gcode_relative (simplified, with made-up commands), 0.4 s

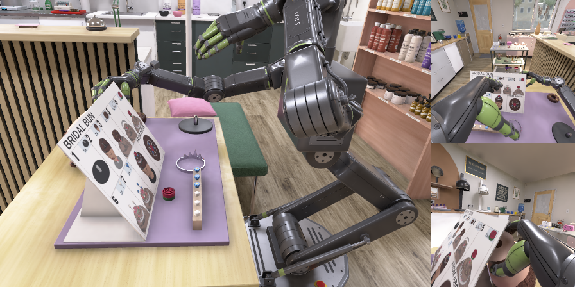R 677 41 939, 0 79 -61, 67 45 59, 72, tips 15 3 124, 24 91 125, 6 90 125, -10 40 66, -21 39 59. L 358 150 1139, 30 -53 -80, -92 -37 -10, 96, tips 15 12 123, 21 -106 124, 4 -106 125, -13 -107 122, -28 -104 102. Base. Camera 416 930 1285, -7 -88 -47, -100 6 3

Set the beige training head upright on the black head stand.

T1 G91 G1 X0.0 Y0.0 Z0.0 A0.0 B0.0 C0.0 S53.1
T1 M100 (thumb) 3.0 41.2 -7.1
T1 M100 (index) -0.9 -17.8 -0.7
T1 M100 (middle) -1.0 -19.1 -3.4
T1 M100 (ring) 0.0 0.5 -2.3
T1 M100 (little) 0.4 0.5 -2.5
